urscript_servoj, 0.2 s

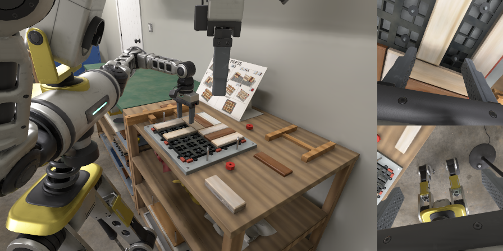R joints 152 15 -121 75 -32 100 -132, 394 -86 1258, 0 0 -100, 0 -100 0, 110. L joints 67 98 -66 130 93 -88 -99, 284 382 947, 0 0 -100, -75 67 0, 64. Torso joints 392. Base. Camera 378 -479 1364, -8 88 -46, 99 10 2
servoj([2.6500, 0.2704, -2.1158, 1.3047, -0.5646, 1.7527, -2.3118]) # right
rq_move(0) # right
servoj([1.1633, 1.7184, -1.1562, 2.2703, 1.6225, -1.5405, -1.7358]) # left
rq_move(106) # left
set_torso([0.392])
set_base([0.000, 0.000, 0.0000])

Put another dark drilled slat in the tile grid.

servoj([1.1754, 1.7675, -1.1181, 2.2310, 1.6695, -1.5746, -1.5200]) # left
set_base([0.000, 0.000, -0.0002])
